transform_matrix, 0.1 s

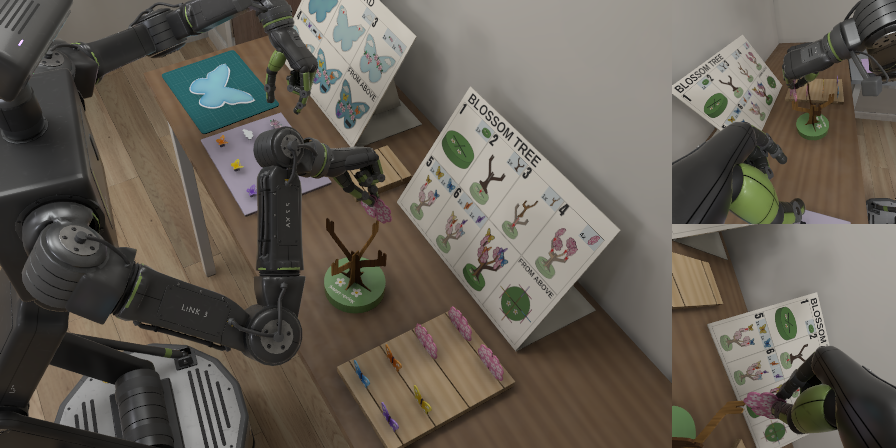R 548 -119 210, 38 -40 -83, 86 49 16, 0, tips 15 41 125, 17 54 126, 7 44 64, -10 42 58, -22 42 52. L 463 136 253, -37 -29 -88, -65 76 3, 29, tips 15 -17 124, 15 -77 126, 6 -43 74, -10 -40 66, -21 -39 59. Base. Camera 207 -916 1144, 21 62 -76, 94 -33 0
right matrix: -0.345 0.858 0.379 0.548 0.776 0.489 -0.400 -0.119 -0.528 0.156 -0.834 0.210; gripper: 0.000; thumb: 0.015 0.041 0.125; index: 0.017 0.054 0.126; middle: 0.007 0.044 0.064; ring: -0.010 0.042 0.058; little: -0.022 0.042 0.052
left matrix: -0.659 -0.653 -0.374 0.463 -0.586 0.757 -0.288 0.136 0.471 0.029 -0.882 0.253; gripper: 0.029; thumb: 0.015 -0.017 0.124; index: 0.015 -0.077 0.126; middle: 0.006 -0.043 0.074; ring: -0.010 -0.040 0.066; little: -0.021 -0.039 0.059
base: 0.000 0.000 0.000

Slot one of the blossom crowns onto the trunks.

right matrix: -0.345 0.858 0.379 0.548 0.776 0.489 -0.400 -0.119 -0.528 0.156 -0.835 0.208; thumb: 0.016 0.049 0.122; index: 0.018 0.046 0.123; ring: -0.011 0.042 0.058
left matrix: -0.659 -0.653 -0.374 0.463 -0.587 0.757 -0.287 0.136 0.470 0.031 -0.882 0.253
